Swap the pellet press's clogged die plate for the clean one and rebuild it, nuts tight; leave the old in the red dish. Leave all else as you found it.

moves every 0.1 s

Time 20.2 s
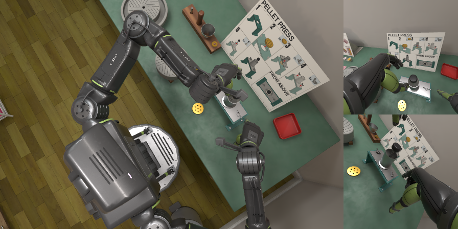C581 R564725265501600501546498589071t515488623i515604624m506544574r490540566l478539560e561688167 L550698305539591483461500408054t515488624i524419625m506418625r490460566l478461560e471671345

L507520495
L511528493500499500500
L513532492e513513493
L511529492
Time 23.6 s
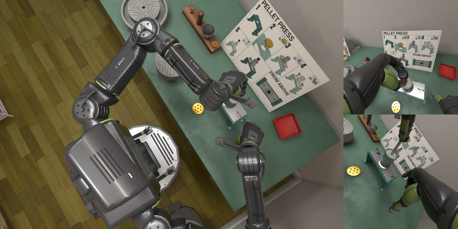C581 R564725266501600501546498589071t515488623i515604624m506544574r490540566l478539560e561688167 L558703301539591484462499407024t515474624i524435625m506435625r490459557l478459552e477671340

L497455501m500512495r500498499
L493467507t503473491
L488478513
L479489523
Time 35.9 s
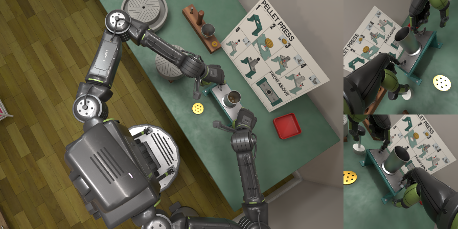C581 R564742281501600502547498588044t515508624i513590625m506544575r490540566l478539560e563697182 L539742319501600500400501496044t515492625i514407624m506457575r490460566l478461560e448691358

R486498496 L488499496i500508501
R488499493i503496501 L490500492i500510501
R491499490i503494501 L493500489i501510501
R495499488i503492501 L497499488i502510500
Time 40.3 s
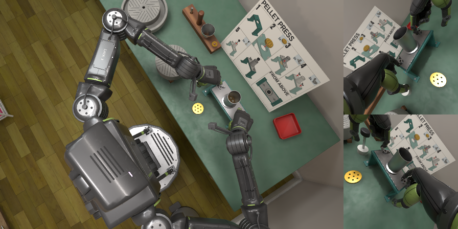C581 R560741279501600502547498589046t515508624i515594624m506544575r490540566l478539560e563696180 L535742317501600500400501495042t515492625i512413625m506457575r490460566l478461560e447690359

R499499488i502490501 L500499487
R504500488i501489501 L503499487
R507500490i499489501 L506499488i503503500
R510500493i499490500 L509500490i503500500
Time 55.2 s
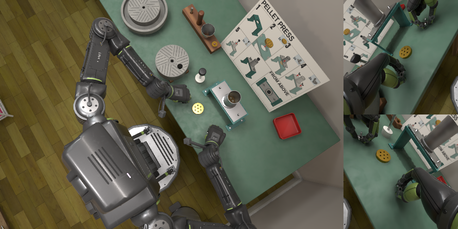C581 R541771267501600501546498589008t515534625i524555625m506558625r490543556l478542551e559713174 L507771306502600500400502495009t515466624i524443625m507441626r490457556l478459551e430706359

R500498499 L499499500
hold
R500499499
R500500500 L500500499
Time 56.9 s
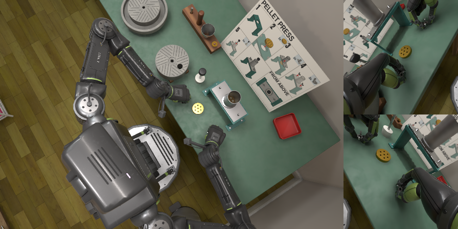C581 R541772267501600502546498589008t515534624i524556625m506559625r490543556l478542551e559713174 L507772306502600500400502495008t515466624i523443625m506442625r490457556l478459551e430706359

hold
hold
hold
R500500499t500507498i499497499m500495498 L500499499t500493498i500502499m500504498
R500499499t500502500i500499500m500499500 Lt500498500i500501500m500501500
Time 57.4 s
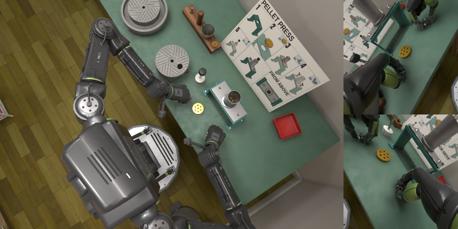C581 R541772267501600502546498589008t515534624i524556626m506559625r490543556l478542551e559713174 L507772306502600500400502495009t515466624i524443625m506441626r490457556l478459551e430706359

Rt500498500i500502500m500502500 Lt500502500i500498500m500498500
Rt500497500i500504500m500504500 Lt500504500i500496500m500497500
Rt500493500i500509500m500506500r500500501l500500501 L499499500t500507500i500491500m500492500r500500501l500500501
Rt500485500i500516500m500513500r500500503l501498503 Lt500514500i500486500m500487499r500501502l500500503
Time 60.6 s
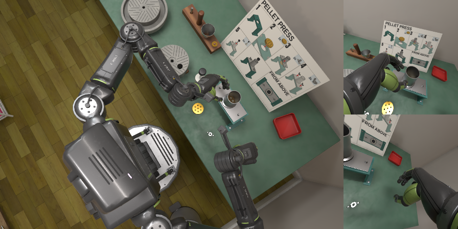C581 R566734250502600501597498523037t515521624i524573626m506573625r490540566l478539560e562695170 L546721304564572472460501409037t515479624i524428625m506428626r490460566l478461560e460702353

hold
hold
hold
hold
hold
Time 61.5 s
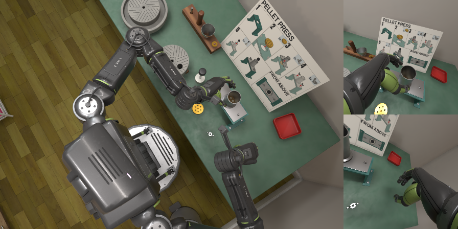C581 R566734250503600501597497522037t515521624i524573626m506573625r490540566l478539560e562695170 L553726303565571473461500408067t515494624i524412626m506412625r490460566l478461560e464705350

L514514494
L510511495
L504506497
hold
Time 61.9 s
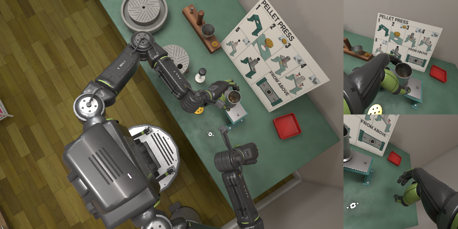C581 R566734250503600501597497522037t515521624i524573626m506573625r490540566l478539560e562695170 L558731300565571473462500408076t515499624i524408626m506408625r490460566l478461560e468708347

hold
hold
hold
L499499501
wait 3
Lt500494500i500504500m500505500
hold
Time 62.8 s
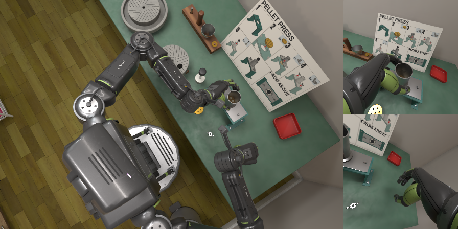C581 R566734250503600501597497522037t515521624i524573626m506573625r490540566l478539560e562695170 L558731301565571473462500408074t515498624i524408626m506409625r490460566l478461560e467708347

Lt500494500i500504500m500505500
Lt500495500i500504500m500505500
Lt500495500i500504500m500505500
Lt500495500i500504500m500505500
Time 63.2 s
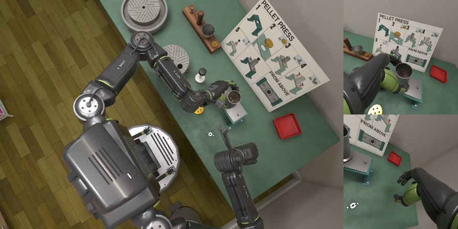C581 R566734250503600501597497522037t515521624i524573626m506573625r490540566l478539560e562695170 L558731301565571473462500408059t515490624i524415626m506417625r490460566l478461560e467708347

Lt500495500i500504500m500505500
Lt500496500i500505500m500505500
Lt500496500i500505500m500499500
Lt500496500i500505500m500499500
Lt500496500i500502500m500503500
Lt501484498i499508499m500510498r500500498l501499498
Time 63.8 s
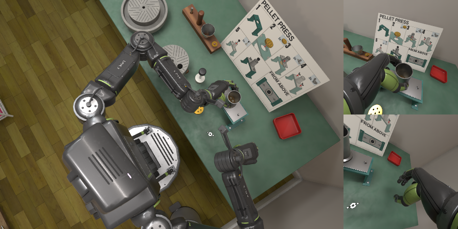C581 R566734250503600501597497522037t515521624i524573626m506573625r490540566l478539560e562695170 L558731301565571473462500408051t515485624i524419626m506419625r490460566l478461560e467708347

Lt502472494i499515498m500515497r500500497
Lt502468492i498517497m500516496l501499497
Lt503468491i498519497m500518496r500500497
Lr500500497l501500498
Ll500500498
Lr500500497l500500498
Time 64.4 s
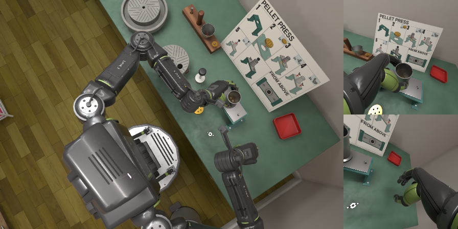C581 R566734250503600501597497522037t515521624i524573626m506573625r490540566l478539560e562695170 L558731301565571473462500408048t515483624i524420625m506420625r490460560l479460555e467708347

hold
Rt500488500i500512500m500512500 L499495500t502468491r500499497l500499498
L499487500
L499478500e503486502
L498470500t504467491i499518497r500499499l500499498
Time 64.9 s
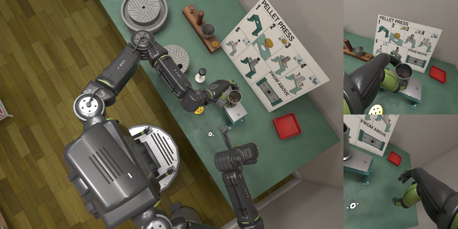C581 R566734250503600501597497522057t515511624i524583626m506583626r490540566l478539560e562695170 L558729301565571473462499408048t514483624i523420625m506420625r490459558l478459553e468706348

R498498499 L494470506
L488476514
R498498507500502500500 L481485525t506467491r500499499
R498498521500504500500 L474492535500500499500e460495520
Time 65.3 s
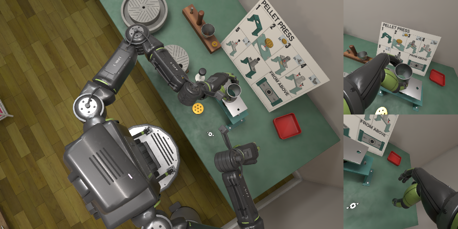C581 R566734251502600501598498521060t515509624i524584626m506585625r490540566l478539560e562695172 L553718306565571473462500408048t513483624i524420626m506420626r490458557l478458551e462701352

R498498536500507501500e506498544 L469496542e449497521
R497498547500510501500e505486557 L467496544e444497518
R496498552500511500500e500475561 L468496543e445493513
R496498552500511500500e494472562 L468496543e443492509
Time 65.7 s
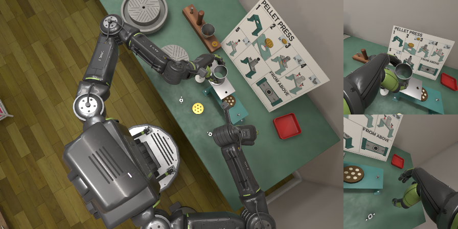C581 R565734270501600500600499508060t515509624i524584626m506585625r490540566l478539560e563689195 L540718325565571473462500408048t514483624i524420626m506420626r490458556l478458551e439699359

R494499550500510500500e489481558 L471495537e450492504
R488502548500507500500e485486555 L477495527e462494501
R485505540501504500500e484492545 L486496516e478496499
R485505529 Lt507467491r499499499e490499500
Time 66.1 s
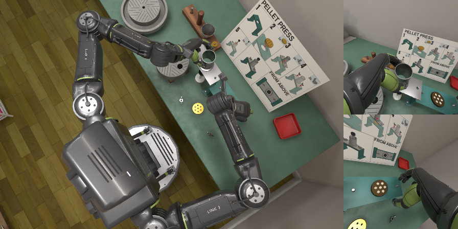C581 R560735292501600499600499496060t515509624i524584626m506585625r490540566l478539560e557682218 L530717339565571473461500408048t514483624i524420626m506420626r490458556l478458551e421697360

R489504516 L499497499
R495501505
hold
hold
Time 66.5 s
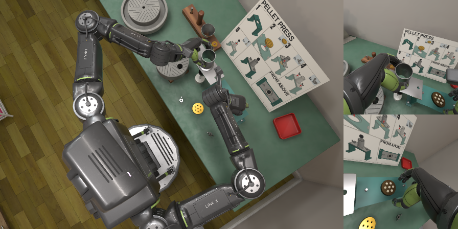C581 R558736296501600500600499496060t515509624i524584626m506585625r490540566l478539560e555683223 L531717339565571473461500408048t516483625i524420626m506421626r489457556l478458551e421697360

hold
hold
hold
R500499498 L500497498
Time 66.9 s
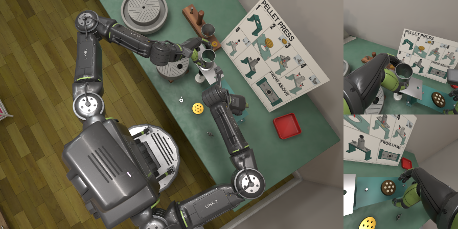C581 R558736296501600500600499496060t515509624i524584626m506585625r490540566l478539560e555683223 L530717339565571473462500408048t516483625i524420626m506421626r489457556l478458551e421697360

hold
hold
hold
R500503505
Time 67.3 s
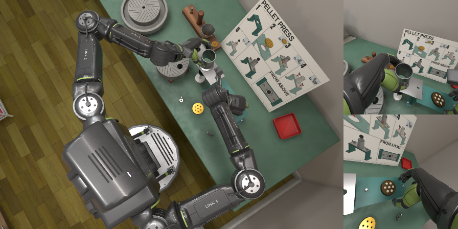C581 R558736296501600500600499496060t515509624i524584626m506585625r490540566l478539560e555683223 L531717339565571473462500408048t516483625i524420626m506421626r489457556l478458551e421697360

R501508512
R501511513
R501512509
R501511504
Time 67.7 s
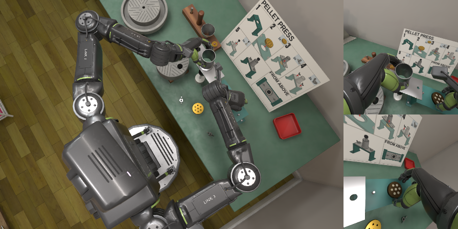C581 R558740301501600500600499496060t515509624i524584626m506585625r490540566l478539560e553686228 L531717339565571473462500408048t516483625i524420626m506421626r489457556l478458551e421697360

R500510500 Lt504467490i498518497
R499506498
hold
R500499498
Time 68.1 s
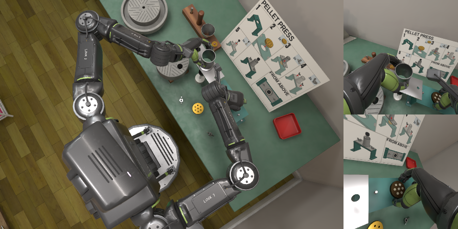C581 R558744302501600500600499496060t515509624i524584626m506585625r490540566l478539560e553688228 L531717338565571473462500408048t515483624i524420626m506421626r489457556l478458551e421697360

hold
hold
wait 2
R499499499
R499500499
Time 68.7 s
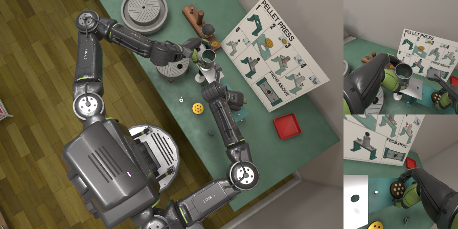C581 R559744302501600500600499496060t515509624i524584626m506585625r490540566l478539560e553688228 L531717339565571473462500408048t515483624i524420626m506421626r489457556l478458551e421697360

R499501498
hold
R500501498
hold
Rt499499500
hold
Rm501501500
hold
Rt500506500i500496500m500495500
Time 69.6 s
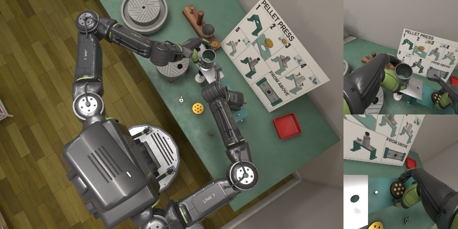C581 R559745302501600500600499496061t515509624i524584626m507584625r490540566l478539560e553688228 L531717339565571473462500408048t515483624i524420626m506421626r489457556l478458551e421697360

hold
R499500498i500496500
Rt500505500i500495500m500495500
Rt500505500i500495500m501500500
Ri500495500m500501500
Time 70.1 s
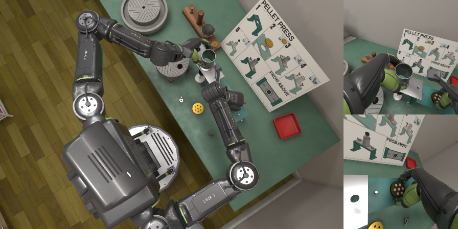C581 R559745302501600500600499496051t515513624i524579626m506579625r490540566l478539560e553688228 L531717339565571473462500408048t515483624i524420626m506421626r489457556l478458551e421697360

Rt499500500i500499500m500499500
Rt500507499i499496499m500496499l501500499
Rt501513499i499493499m500492499r500500497l501500497
Rt501518497i499491498m500491498
Rt501517498i499491499r500500497l501500497
Rt501518497i499490498m499491498r500500497l501500498
Ri499490499l501500498
Rr500500497l500500498
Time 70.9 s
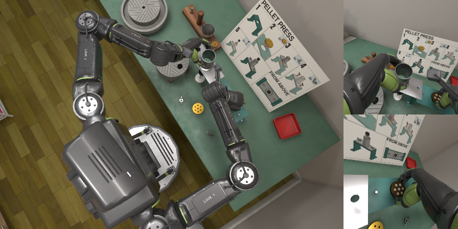C581 R559745302500600500600500496048t515515624i524578625m506578625r490540561l479539556e553688228 L531717339565571473462500408048t515483624i524420626m506421626r489457556l478458551e421697360

R499498498
R499496498m500491498r500501497l500500498
R499493498
R499491499500500500500
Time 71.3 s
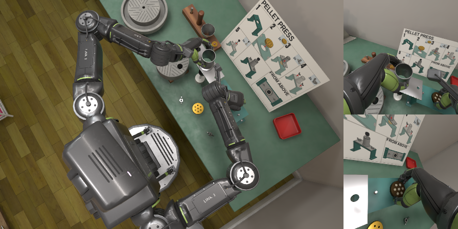C581 R559744302501600500600499496048t515515624i524578625m506578625r490540558l479539553e553688228 L531717339565571473462500408048t515483624i524420626m506421626r489457556l478458551e421697360

R499492499r500501498l500501499
R499495498
R500496498
Rr500502499l500501499
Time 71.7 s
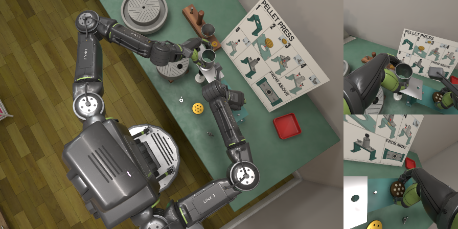C581 R558742302501600500600499496048t515515624i524578625m506578625r490541557l478540552e553687228 L531717339565571473462500408048t515483624i524420626m506421626r489457556l478458551e421697360

hold
R499493498
R500483498
R504480494500497500500
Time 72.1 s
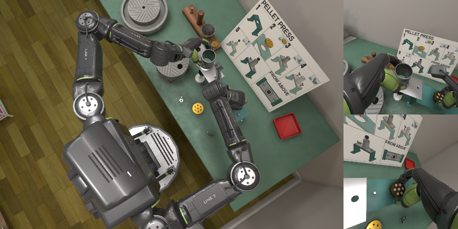C581 R559740302500600500600500496048t515515624i524578625m506578625r490543556l478541551e553686228 L531717339565571473462500408048t515483624i524420626m506421626r489457556l478458551e421697360

R509486487500494499500
R516494478500490499500
R524499470500485499500e518498457
R528502465500482499500e517497450
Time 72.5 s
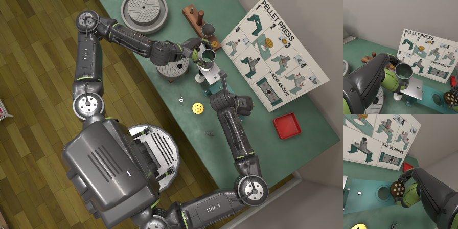C581 R564736295502600500600498508048t515515624i524578625m506578625r490543556l478541551e559684215 L530717339565571473462500408048t515483624i524420626m506421626r489457556l478458551e421697360

R529503464500482499500
R528502464500482500500
R528502464501482500500
R529503465501482499500e502503447
